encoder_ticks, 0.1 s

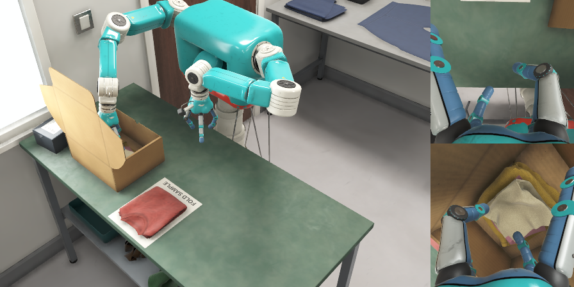R joints 103 21 -103 62 -76 58 54, 597 -24 116, 27 8 -96, -96 -8 -28, 56, tips 0 -34 123, 96 0 109, 0 35 123, -95 0 110. L joints 85 73 -65 128 -77 91 34, 357 242 210, 1 0 -100, 77 -64 1, 45, tips 0 29 123, 96 0 109, 0 -29 123, -94 0 111. Torso joints 417. Base. Camera 1192 1290 1257, -50 -58 -64, -74 67 -3
3220,2288,873,2752,1181,2705,2664,56,0,-34,123,96,0,109,0,35,123,-95,0,110,3013,2877,1311,3502,1176,3084,2435,45,0,29,123,96,0,109,0,-29,123,-94,0,111,417,0,0,2048

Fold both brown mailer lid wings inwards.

3252,2316,866,2783,1226,2729,2652,56,0,-35,123,96,0,109,0,35,123,-96,0,108,3016,2877,1312,3501,1179,3086,2435,45,0,30,123,96,0,108,0,-30,123,-97,0,108,415,0,0,2048
